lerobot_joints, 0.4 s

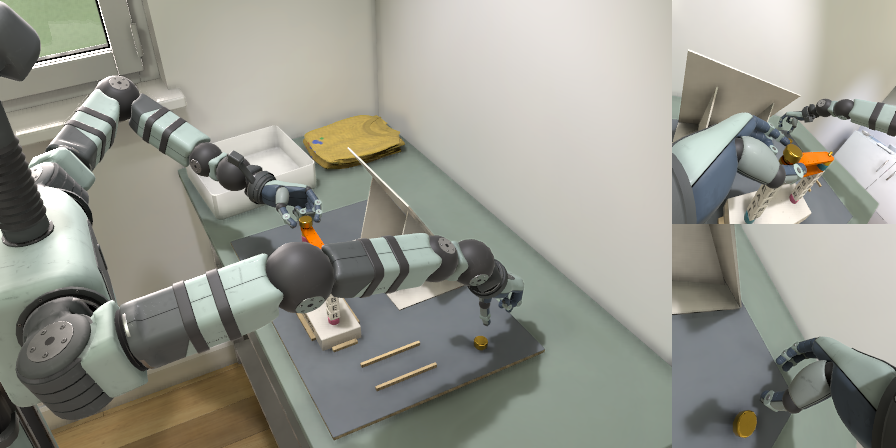R joints 104 7 20 41 8 -29 -31, 732 -180 814, 0 0 -100, 96 29 0, 39, tips 12 13 105, 20 65 105, 5 65 105, -8 34 55. L joints 114 59 44 121 -19 -3 -10, 478 61 952, -13 -97 -21, -99 13 0, 19, tips 13 -17 104, 13 -61 105, 6 -36 62, -8 -34 55. Torso joints 612. Base. Camera 187 -862 1629, 29 76 -58, 91 -40 -7
{"right_j1.pos": 104.0, "right_j2.pos": 7.2, "right_j3.pos": 20.5, "right_j4.pos": 40.6, "right_j5.pos": 7.6, "right_j6.pos": -29.0, "right_j7.pos": -31.4, "right_grip.pos": 49, "right_thumb_x.pos": 12.1, "right_thumb_y.pos": 13.4, "right_thumb_z.pos": 104.6, "right_index_x.pos": 20.3, "right_index_y.pos": 64.8, "right_index_z.pos": 105.1, "right_middle_x.pos": 5.4, "right_middle_y.pos": 65.4, "right_middle_z.pos": 105.0, "right_ring_x.pos": -8.4, "right_ring_y.pos": 33.6, "right_ring_z.pos": 55.3, "left_j1.pos": 114.1, "left_j2.pos": 58.8, "left_j3.pos": 43.6, "left_j4.pos": 121.1, "left_j5.pos": -18.5, "left_j6.pos": -2.7, "left_j7.pos": -10.2, "left_grip.pos": 23, "left_thumb_x.pos": 13.2, "left_thumb_y.pos": -17.4, "left_thumb_z.pos": 104.0, "left_index_x.pos": 12.9, "left_index_y.pos": -60.9, "left_index_z.pos": 105.2, "left_middle_x.pos": 5.6, "left_middle_y.pos": -36.2, "left_middle_z.pos": 61.8, "left_ring_x.pos": -8.1, "left_ring_y.pos": -33.6, "left_ring_z.pos": 54.9, "t1.pos": 612.4, "forward.pos": 0.0, "left.pos": 0.0, "turn_left.pos": 0.0}

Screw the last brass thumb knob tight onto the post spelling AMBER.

{"right_j1.pos": 107.5, "right_j2.pos": 9.1, "right_j3.pos": 20.4, "right_j4.pos": 47.9, "right_j5.pos": 7.6, "right_j6.pos": -25.5, "right_j7.pos": -31.7, "right_grip.pos": 48, "right_thumb_x.pos": 12.2, "right_thumb_y.pos": 13.4, "right_thumb_z.pos": 104.6, "right_index_x.pos": 20.3, "right_index_y.pos": 64.9, "right_index_z.pos": 105.0, "right_middle_x.pos": 5.3, "right_middle_y.pos": 65.4, "right_middle_z.pos": 105.0, "right_ring_x.pos": -8.4, "right_ring_y.pos": 33.6, "right_ring_z.pos": 55.4, "left_j1.pos": 117.5, "left_j2.pos": 59.4, "left_j3.pos": 42.7, "left_j4.pos": 121.7, "left_j5.pos": -14.6, "left_j6.pos": -2.8, "left_j7.pos": -10.6, "left_grip.pos": 37, "left_thumb_x.pos": 13.2, "left_thumb_y.pos": -9.4, "left_thumb_z.pos": 104.1, "left_index_x.pos": 12.9, "left_index_y.pos": -69.2, "left_index_z.pos": 105.3, "left_middle_x.pos": 5.6, "left_middle_y.pos": -36.3, "left_middle_z.pos": 62.1, "left_ring_x.pos": -8.1, "left_ring_y.pos": -33.8, "left_ring_z.pos": 55.4, "t1.pos": 612.5, "forward.pos": 0.0, "left.pos": -0.2, "turn_left.pos": 0.0}
